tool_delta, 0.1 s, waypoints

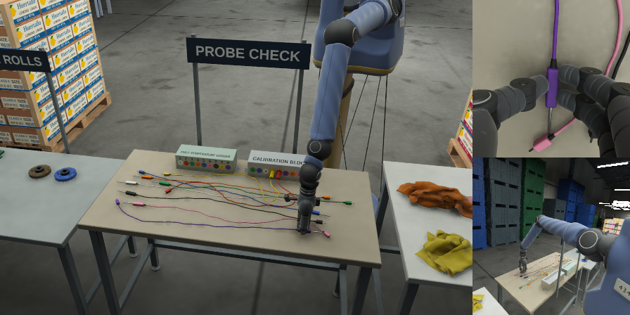R 261 1101 1214, -1 100 0, 18 0 98, 8, tips 0 -14 176, 15 16 178, -15 16 177. Base. Camera 1123, 0 54 84, 100 0 0

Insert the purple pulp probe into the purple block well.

R500500500500500500492t500530482i500476488m500476489 B500500500
